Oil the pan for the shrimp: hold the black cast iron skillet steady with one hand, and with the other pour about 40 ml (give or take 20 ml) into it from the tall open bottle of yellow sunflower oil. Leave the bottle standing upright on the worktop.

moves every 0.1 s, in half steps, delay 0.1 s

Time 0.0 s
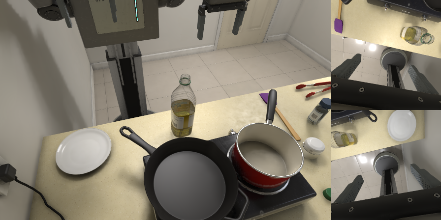C547 R448560389500600500404500473110e390495415 L540576401500600500404500473110e555503463

hold
R503502497500498500500 L501502496497504501500
R508508488499494497500e501502498 L501506490494508506500
R514516477497490495500e499502496 L504514482490516511500
R519522468498488493496e500504494 L506520477487522515500
R521526461498486493500e504510487 L507526473482528517500
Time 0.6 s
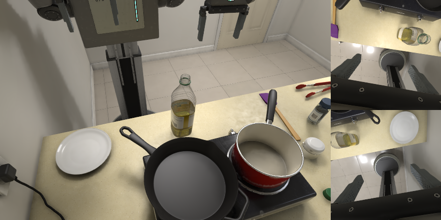C547 R451563385502600499406502467106e391496415 L540578398493600494402492483110e561506464

R523526461496486492500e506516481 L505526472482528517500e560550509
R523528461494486492500e506518477 L504526474482526517500e559554507
R521528461494486494495 L504526476482526517500
R519530462496488494500 L502526475479526518500
R520532466496488494497 L501526477479526518500
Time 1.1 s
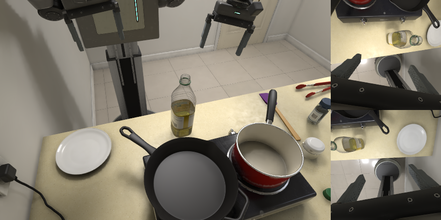C547 R456570375508600496410505457101e392499410 L541585391477596483403478507110e572516466

R522532465493488496500 L501528479479526518500
R520532465493488496497 L500528481478526516500
R520534466493490496500 L500528481478526516500
R518534466493490496497 L499526483477524518500
R518534466491490497500 L497528484477524518500
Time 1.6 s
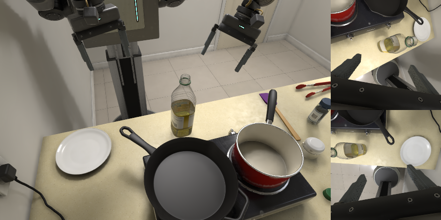C547 R461578367512599492415506447092e395505404 L542592386458587474412467534110e582528469

R517536468491490497496 L498528487478524516500
R518538470493490496500 L498528487476524515500
R516538470493490496497 L496528488475524517500
R515538469492492497500e505532472 L493530489475522517500
R515536469491490497496e504532474 L492530491476522515500
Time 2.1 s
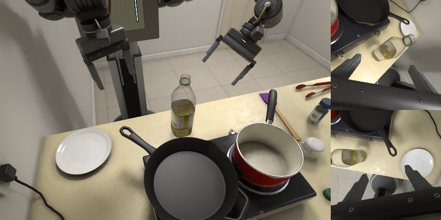C547 R465588358516598487421505439085e398511399 L541599383439573468427465559110e590541471

R515538469491490495500e503528478 L492532491474522515500
R515540469491490495496 L490530492473522516500
R514540471491490495500 L489530494473520516500
R514540471491490495500 L489530496473520516500
R511540472491488495500 L489530496472520514500
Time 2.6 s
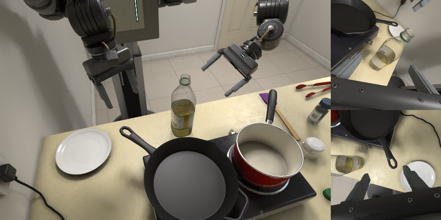C547 R469598350521596481427503432077e399519393 L538608381424556467445472579110e594554471

R511542472491488495500 L488530498472520514500
R511544474490488492500 L485530499472520516500e503542491
R510544476490488492497 L483528501472518516500
R507542479492488493497 L481526500472518514500
R508542482492488493500 L481524500472516514500
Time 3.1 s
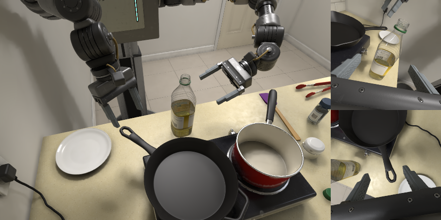C547 R472609343528593476434500425074e398527387 L535615380412537470464488592110e595565468

R507534485492490493500 L485518501477514511500
R503522492496492494500 L489512503483510507500
R501510498 L493504502490504505500
L496500501
hold
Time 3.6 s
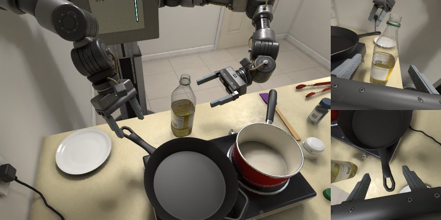C547 R473616341533591475440500420074e396533384 L532619380407526474473500596110e594573466

hold
hold
R500512500e502500501 L488514498
R500524500498500499496 L477528494
R504540499 L461546489
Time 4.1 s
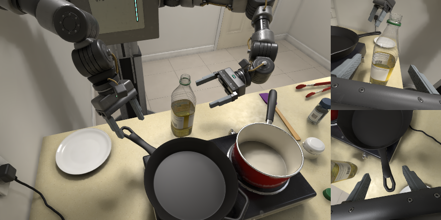C547 R473617341533591475440500420074e396533384 L530620380407526473473500596110e594574465

R508552496500500500491 L450554486
R510558495 L442556483
R511554493500502500496 L441550482
R511544493 L444538484
R510534495e516522497 L453526489
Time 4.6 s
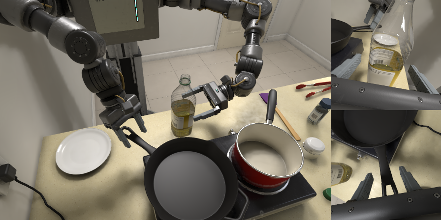C547 R476630340533591474439500421061e399541381 L517633376407526474473500596110e589582457

R508522496e513514498 L465514492
R505514497e504508499 L478506495
L491502497
hold
hold
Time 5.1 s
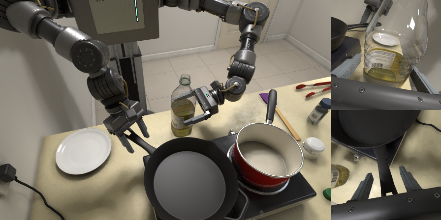C547 R477635339533591474439500421061e402545380 L510636374407526473472500596110e586585453

R500500500500500500460 L499500502500500500460
R500500500500500500460 L499500502500502500460
R500500500500500500460 L500500500500500500460
R500500500500500500462 L500500500500500500465
hold
hold
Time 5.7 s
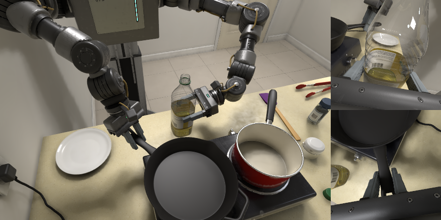C547 R477635339533591474439500421027e402545380 L510636375407526474473500596078e586585453

hold
hold
hold
hold
L500488500
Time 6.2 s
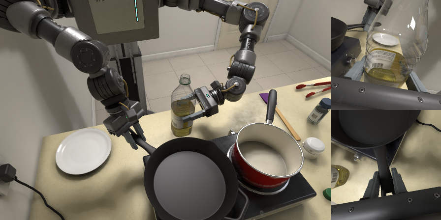C547 R477635339533591474439500421027e402545380 L510636375407526474473500596077e586585453

L500472500e504476501
L499444496504500501500
L496424494510498501500
L494414487518496504500
L491420482525494506500
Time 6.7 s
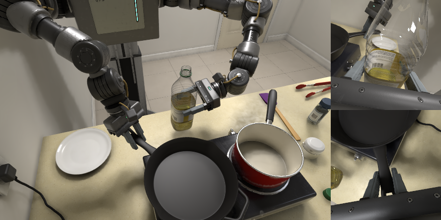C547 R477635339533591474439500421027e402545380 L510625374407527474472494596077e587579453

L490436478531494508500
L491454476533494509500
L491468476535492508500
L491476476535492508500
L489478477535492508500
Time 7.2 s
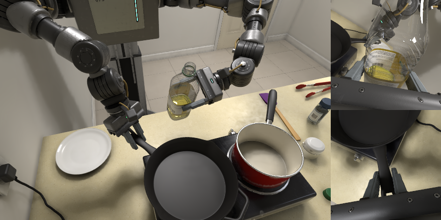C547 R477635339533591474439500421027e402545380 L508612368407528477467465588077e586573451

L491484476534492507500
L491488476534492507500
L493490477536492506500
L493494477536492506500e481492475
L493496477537492504500
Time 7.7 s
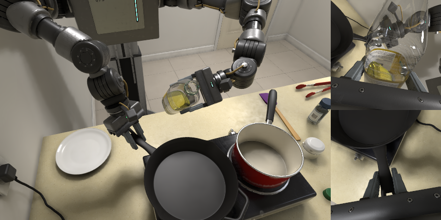C547 R477635339533591474439500421027e402545380 L506609362407530480465438570077e582573445

L492504479537494504500
L495506477535494503500
L496510480537494504500
L495508484537494504500
L495508490537496504500
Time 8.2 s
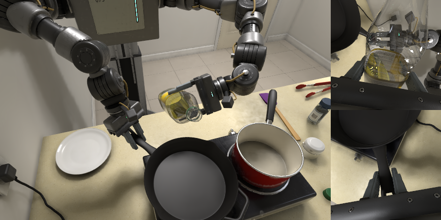C547 R477635339533591474439500421027e402545380 L504610356407533485464418544077e575573438

L494506494536496506500
L494504498535496508500
L495500503532498506500
L498498506523500506500
L498498506518500504500
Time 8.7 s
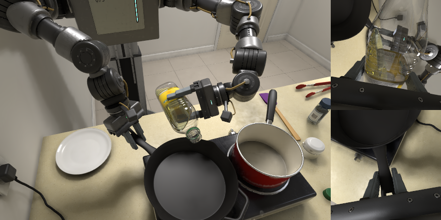C547 R477635339533591474439500421027e402545380 L503612355406532492467407517077e570575432

hold
hold
hold
L499498502506500502500
L499498504513500504500
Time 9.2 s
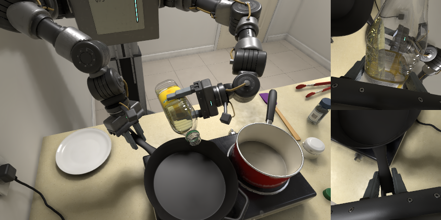C547 R477635339533591474439500421027e402545380 L503612355405532494468406511077e569575432

L499498504517500506500
L499496504517500506500
L498496506519500506500
L497496503519500506500
L499490502517500506500
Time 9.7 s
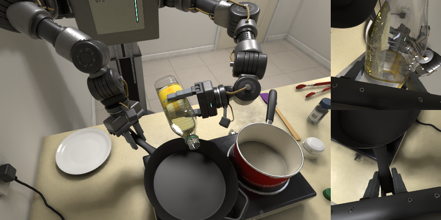C547 R477635339533591474439500421027e402545380 L503612356404528499472404497077e567576430

L499484502513500504500
L499484502509500503500
L499488502508500503500
L500492500
hold
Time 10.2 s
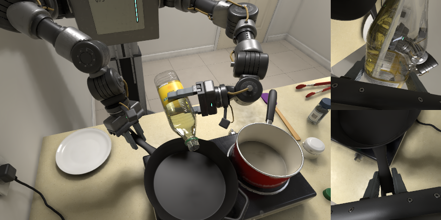C547 R477635339533591474439500421027e402545380 L503609357403525501475404487077e566576429

hold
hold
hold
hold
hold
